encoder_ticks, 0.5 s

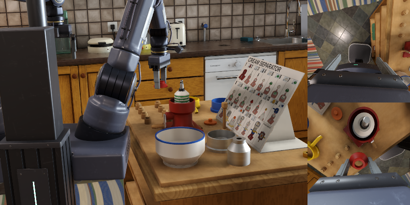R joints 1 15 -16 104 -18 57 107, 412 -343 975, 0 0 -100, -92 40 0, 55. L joints -36 18 1 95 -17 80 42, 374 50 1107, 0 0 -100, 0 -100 0, 110. Torso joints 511. Base. Camera -1197 -342 1328, 97 2 -26, 1 -100 -4
2054,2221,1869,3231,1842,2696,3268,55,1642,2249,2063,3131,1860,2959,2524,110,511,0,0,2048

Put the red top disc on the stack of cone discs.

2133,2103,1828,3204,1846,2798,3039,51,1642,2250,2063,3130,1860,2959,2523,110,511,0,0,2048
